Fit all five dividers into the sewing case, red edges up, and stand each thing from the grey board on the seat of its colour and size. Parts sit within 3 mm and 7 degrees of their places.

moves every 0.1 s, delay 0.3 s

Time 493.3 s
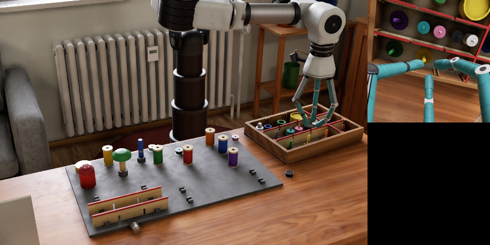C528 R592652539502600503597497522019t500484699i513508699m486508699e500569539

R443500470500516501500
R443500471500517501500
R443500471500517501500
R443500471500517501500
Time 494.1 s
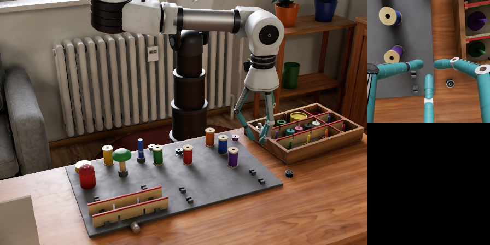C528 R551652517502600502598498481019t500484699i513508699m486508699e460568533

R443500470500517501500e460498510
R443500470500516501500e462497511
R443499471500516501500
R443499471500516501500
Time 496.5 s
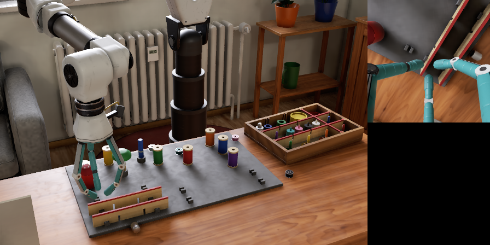C528 R453657465500600501538501408019t500484699i513508699m486508699e412562548

R500520502
R500512502499500500500
hold
R501501503
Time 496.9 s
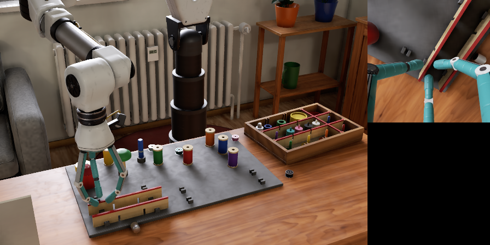C528 R453663464500600501538501408019t500484699i513508699m486508699e414564548

hold
hold
Rt500502500i499499500m502498500
Rt500504500i497498500m504497500
Rt500504500m504497500
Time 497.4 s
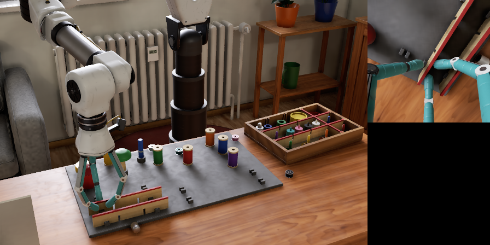C528 R453665464500600500538500408019t500484699i513508699m486508699e414565548

Rt500505500i497498500m504498500
Rt500504500i497498500m504498500
Rt500505500i497498500m505498500
Rt500499500i496498500m500499500
Ri496498500
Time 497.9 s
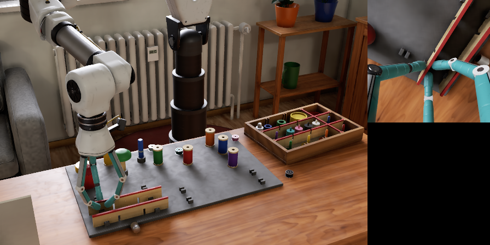C528 R453665464500600500538500408010t500489699i510506699m491505700e414565548

Ri496497500
Rt500501500i496497500
Rt500507498i493496497m508496497
Rt500519493i479487489m523487489
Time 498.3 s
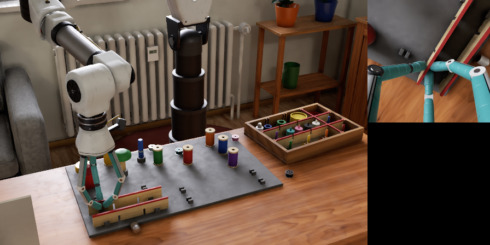C528 R453665464500600500538500408006t500489700i507505699m492505700e414565548

Rt500529486i467480479m535480479
Rt500531485i464478476m538478477
R501498502i464478476m537478477
R501490502i464477476
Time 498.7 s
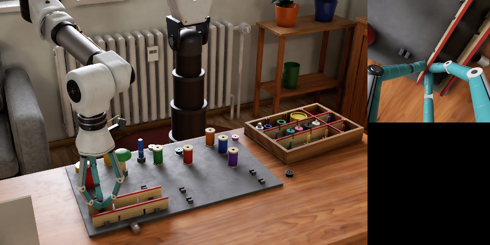C528 R453665464500600500538500408001t500490699i503503699m494504699e414565548

R501481503
R503470504500498500500
R508464507500494500500
R523465514500489500500
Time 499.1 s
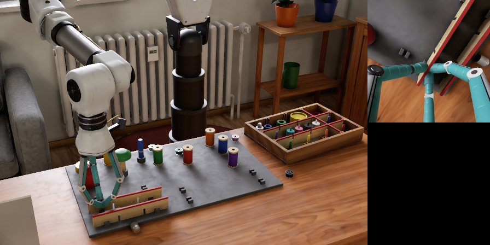C528 R453664464500600500538500408000t500493698i502503699m496503698e414565548

R539472523500485499500e509494493
R551482530500483499500
R556491532501482499500
R558497534501482500500
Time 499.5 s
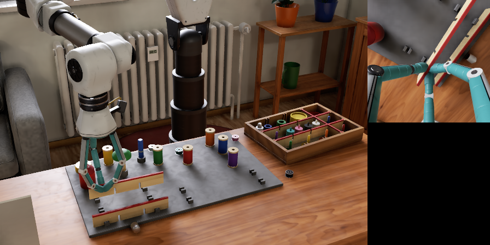C528 R455654465500600500542500409000t500493698i502503699m496503698e412562549

R559500534501481500500
R558500534500481499500
R558500534501481499500e526506486
R558500534501482499500e527503486
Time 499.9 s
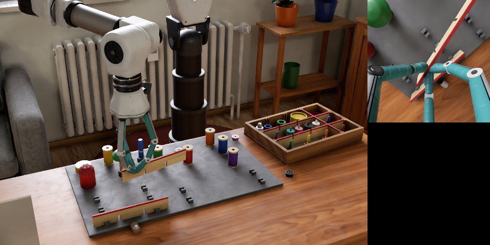C528 R475648476501600500562499422000t500493698i502503699m496503698e414560547

R559500533501482499500
R559501534501481499500
R558500534501481499500
R558500534500481499500
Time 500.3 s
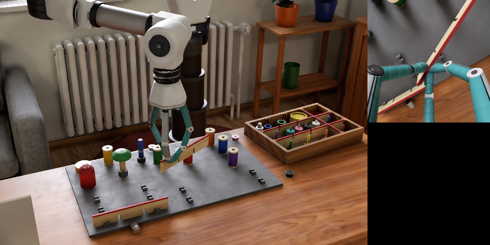C528 R493648486502600500577499436000t500493698i502503699m496503698e421562543

R558500533500482499500
R559500533500482499500e539506489
R558501533501482499500e541505490
R558500533501481499500e544504491
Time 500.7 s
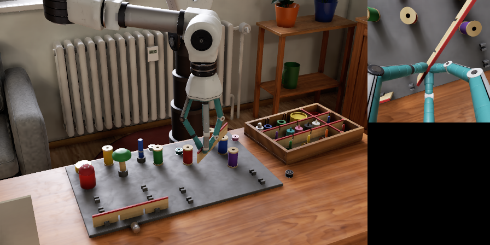C528 R516648498502600502591499458000t500493698i502503699m496503698e433563538

R558501534501481499500e545506493
R558500534500481499500
R558501534500482499500
R558500533500482499500
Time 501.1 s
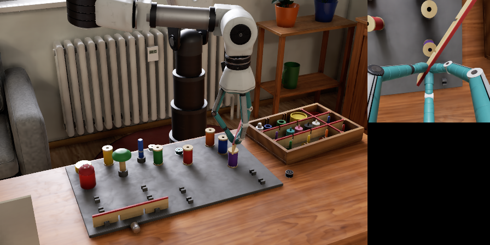C528 R537649509503600503598498479000t500493698i502503699m496503698e448565534

R558500533501482499500
R558500533501481499500e552503504
R558501534501481499500
R559501534500481499500
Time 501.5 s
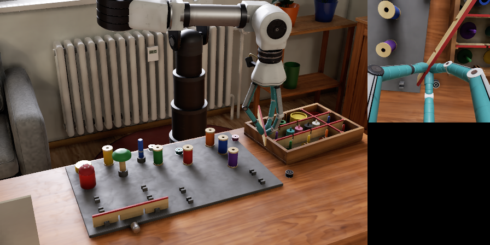C528 R558649520503600504600497502000t500493698i502503699m496503698e466566532

R558502533500482499500
R555505531500483499500
R549509528500484499500
R535514521500488500500e532508515
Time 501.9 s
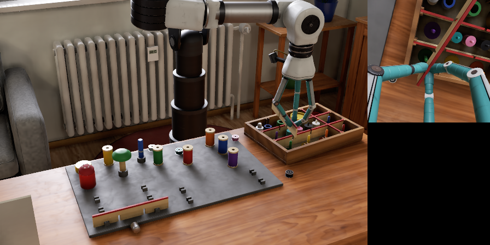C528 R576649530502600506597497522000t500493698i502503699m496503698e487567534

R520516513500492500500e519508510
R508512506500496499500e506505503
R502507503500498499500e499505500
hold
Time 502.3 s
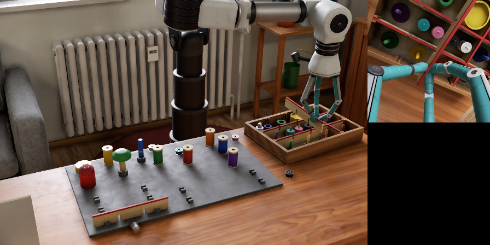C528 R596651541501600506590496544000t500493698i502503699m496503698e505569541

R500500502
hold
hold
R500501502500498501500
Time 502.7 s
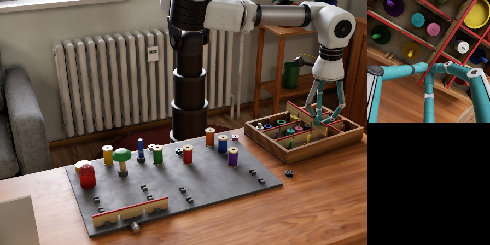C528 R598655542501600507588496547000t500493698i502503699m496503698e507570542

R500503503499496501500
R500504503
R500505503
R500505502
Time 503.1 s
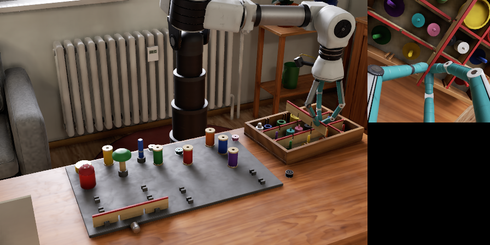C528 R598655542501600507588496547000t500493698i502503699m496503698e507570542

R500506502
R501505501
R501504500
R501504500499500500500
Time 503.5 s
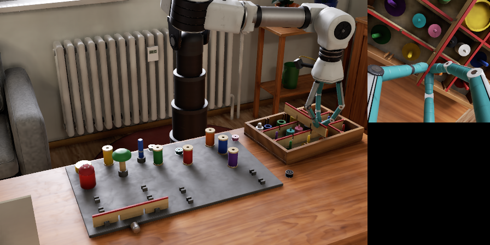C528 R598656543500600506586497550000t500493698i502503699m496503698e507571542

R500506502498500499500
R499507503
R499507502498500499500
R500505502
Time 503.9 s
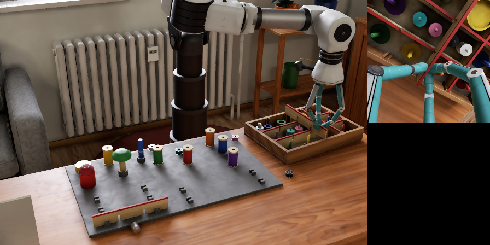C528 R598658542500600506586497550000t500493698i502503699m496503698e508571543

hold
hold
R500501502
hold
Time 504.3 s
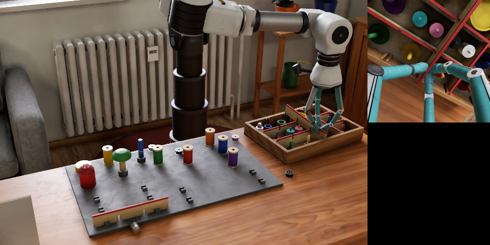C528 R598660542502600504586497550000t500493698i502504698m495503698e507573542

hold
R500498502
R500496502
R500494502
R500493502
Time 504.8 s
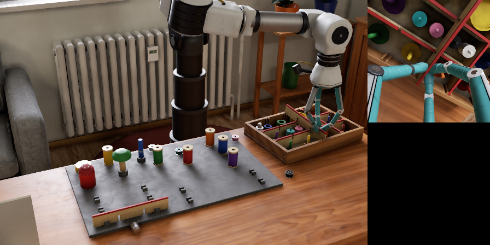C528 R598660542502600503586497550000t500493698i502504698m495503698e507573542

R500493501
R500493501
R500493501
R500493502
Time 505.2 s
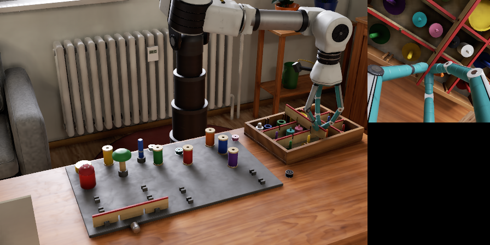C528 R598658542502600504586497550000t500493698i502504698m495503698e507572542

R501494502501500501500
R501497502502500501500
R501499502503500502500
R500500502
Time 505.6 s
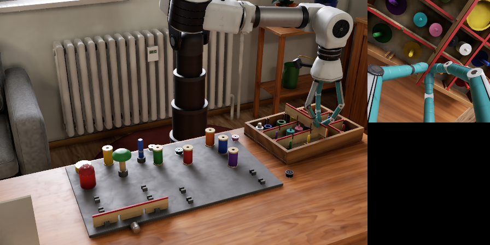C528 R598655542502600503586497550000t500493698i502503698m495503698e506571542

hold
hold
hold
R500502502500499500500
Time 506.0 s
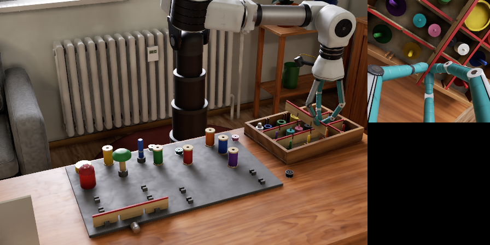C528 R598654542500600506586497550000t500493698i502503698m495503698e508570542

R500504502500498499500
R500505502
R499505501
R500506501
R500506501
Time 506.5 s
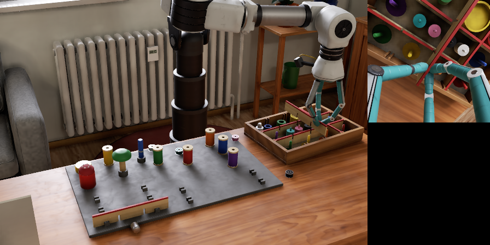C528 R598655543500600506586497551000t500493698i502503698m495503698e507571542

R501505501
R501503501
R501504501498500499500
R501506502
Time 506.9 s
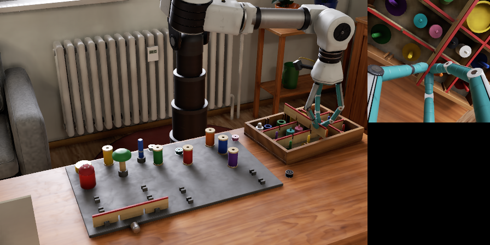C528 R598657542501600507585496552000t500493698i502503698m495503698e507572542

R500507503498500499500
R500507502
R500505502499500500500
hold
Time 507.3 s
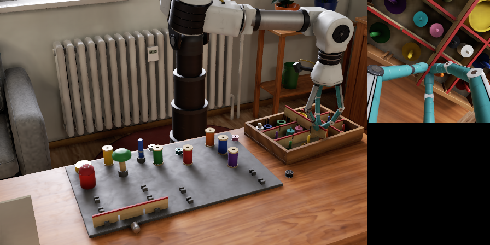C528 R598658542501600505585496552000t500493698i502503698m495503698e507572542

hold
hold
R500502502
R500503501
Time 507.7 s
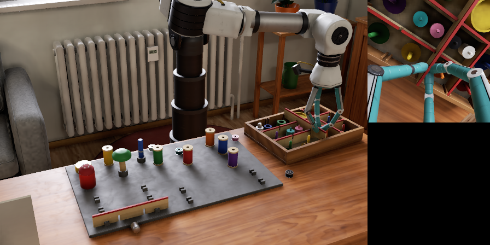C528 R598660542502600504585496552000t500493698i502504698m495503698e507573543

R500505501
R500505501
R500506502
R501506502
hold
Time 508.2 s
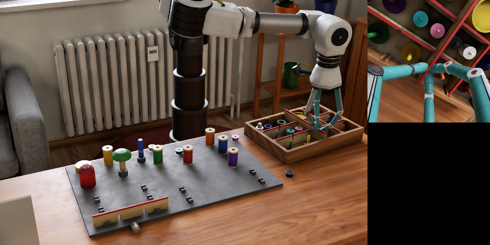C528 R598661542502600504585496552000t500493698i502504698m495503698e507574543

hold
hold
R500501501
R500503501
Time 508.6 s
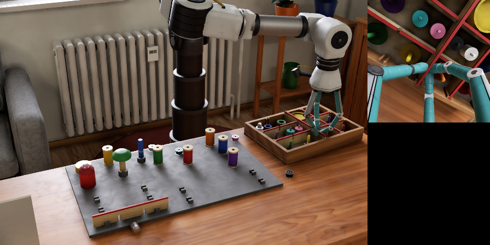C528 R598662542502600504585496552000t500493698i502504698m495503698e507575543

R500505501e497501499
R500506502
R500506502
hold
hold
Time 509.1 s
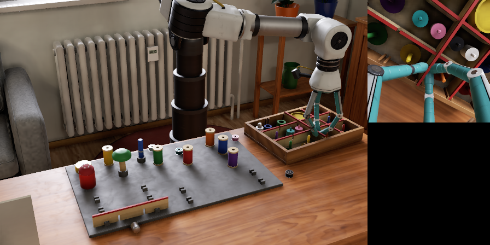C528 R598663542502600504585496552000t500493698i502504698m495503698e507575543

hold
Rt500521491i474483485m527484485
Rt500506498i492495497m508495497
Rt500499500i501500500m499500500
Rt500499500i501500500m499500500
Rt500499500i501500500m499500500
Rt500499500i502501500m499501500
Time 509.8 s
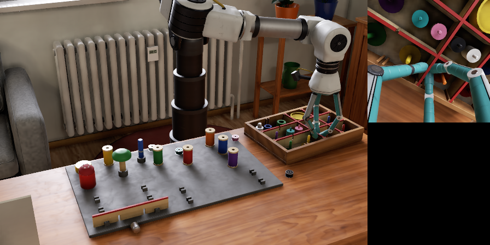C528 R598665542502600504585496552001t500492698i503504699m495504699e507575543

Rt500494500i507503500m495503500
Rt500492500i510504500m494503500
Rt500495501i508502500
Rt500500501i503501500
Ri503500501
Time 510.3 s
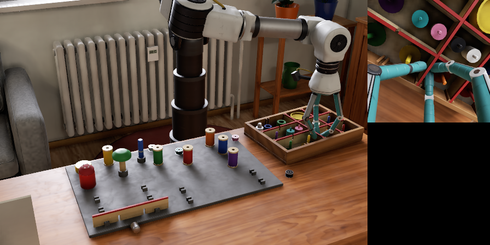C528 R598665542502600504585496552008t500488698i507506699m491506699e507575543

Ri503500501m499500500
Ri504500501
hold
Ri505500501
hold
R500499502
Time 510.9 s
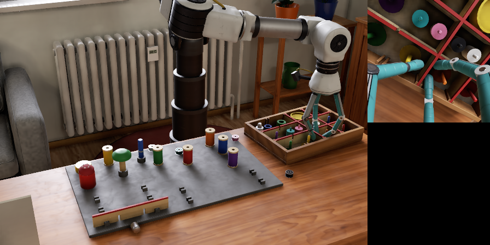C528 R598665542502600504585496552018t500484699i512508699m486508699e507575543

R500490502
R498480500500501500500i505501501
R489471494499506500500i503501501
R476469486499512500500i500501500
R461475477499517500500i498500499
R450485470500519501500i497500499e447493481
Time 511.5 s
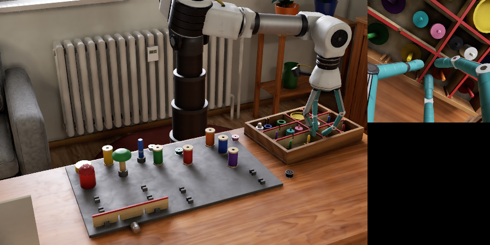C528 R598660542502600504586496551021t500484699i517508700m486508699e507574543

R444494466500519501500e443495483
R443498465500519501500e442496486
R443500465500520501500e442499490
R443500465500520501500e444499493
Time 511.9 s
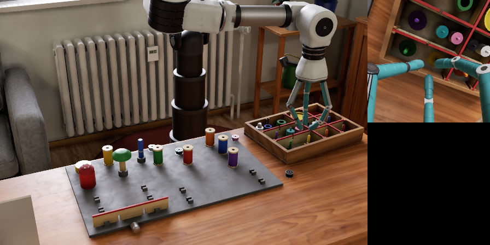C528 R584652533503600503594497533020t500484699i515509699m486508699e494570537

R443500465500520501500
R443500465500520501500
R443500465500520501500
R442500465500520501500
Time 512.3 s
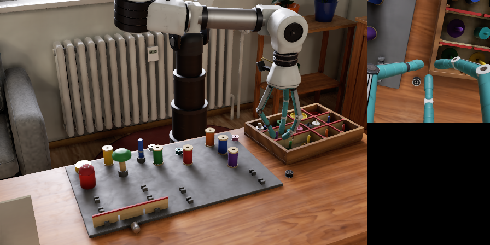C528 R563652520503600502600497509020t500484699i514509699m486508699e474568533

R443500465499519501500e455496505
R443499466499519501500
R443499466499520501500
R443500465500520501500
